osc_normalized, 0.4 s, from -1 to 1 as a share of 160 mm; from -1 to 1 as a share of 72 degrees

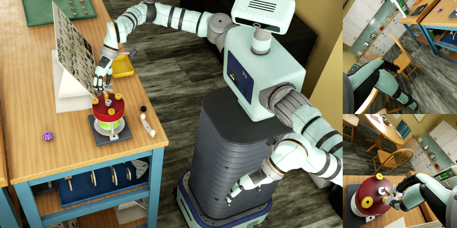R 589 -154 207, 0 0 -100, 82 57 0, 25, tips 13 21 104, 19 57 105, 6 60 105. L 356 448 248, 0 0 -100, -100 0 0, 81, tips 13 10 103, 18 -89 104, 3 -90 105. Base. Camera 841 877 1188, -32 -61 -73, -92 39 8

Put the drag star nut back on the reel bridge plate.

[-0.007, -0.007, 0.001, 0.000, 0.000, 0.000, 0.76, -0.006, 0.002, 0.001, 0.007, 0.008, 0.003, 0.000, 0.000, 0.000, 0.000, 0.000, 0.000, 0.000, 0.000, 0.000, -1.00, 0.000, 0.000, 0.000, 0.000, 0.000, 0.000, 0.000, 0.000, 0.000, 0.000, 0.000, 0.000]
